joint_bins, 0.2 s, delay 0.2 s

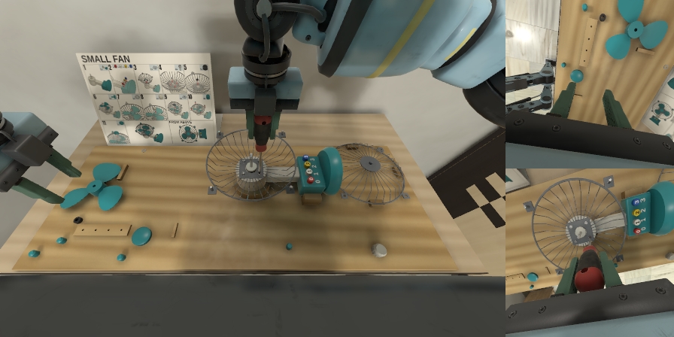R joints 131 16 -85 95 -79 96 -99, 478 -18 255, 1 0 -100, -1 -100 0, 33. L joints 104 77 -57 130 99 -106 -37, 370 352 227, -1 0 -100, 100 -1 -1, 46. Torso joints 366. Base. Head 0 55. Camera 201 0 517, 58 0 -82, 0 -100 0

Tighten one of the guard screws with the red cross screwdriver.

131 129 124 128 132 125 215 0 128 128 128 128 128 128 128 106 128 128 128 128 128 128
